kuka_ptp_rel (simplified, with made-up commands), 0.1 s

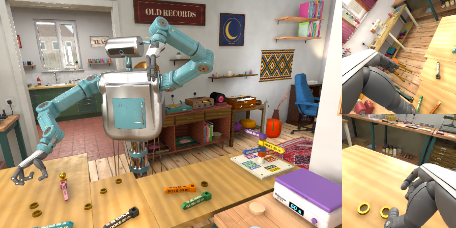R joints 62 43 -77 89 20 -64 126, 623 -269 89, 44 32 -84, 58 -81 0, 28, tips 16 17 107, 16 77 107, 6 43 75. L joints 125 48 -77 101 87 -99 52, 469 228 495, 0 0 -100, -100 0 0, 96, tips 15 12 123, 21 -106 124, 4 -106 125. Torso joints 383. Base. Camera 1275 383 559, -96 -11 -26, -10 99 -3

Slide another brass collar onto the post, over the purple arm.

R: PTP_REL {A1 0.02, A2 -0.11, A3 -0.01, A4 -0.18, A5 0.03, A6 0.05, A7 -0.06}
R: GRIP(28.3)
L: PTP_REL {A1 -0.06, A2 -0.02, A3 -0.04, A4 -0.13, A5 -0.05, A6 0.06, A7 -0.10}
SET_base({forward 1.1, left -1.8, turn_left 0.00})
